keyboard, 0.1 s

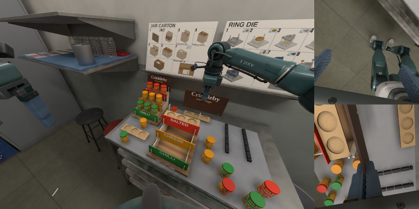R 236 277 444, 1 100 0, 46 -1 89, 2. L -305 168 166, 0 100 0, 100 0 4, 110. Base. Head -2 36. Camera 562, 0 59 81, 100 0 0

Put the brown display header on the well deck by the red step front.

R> a21 r7 w2 x2
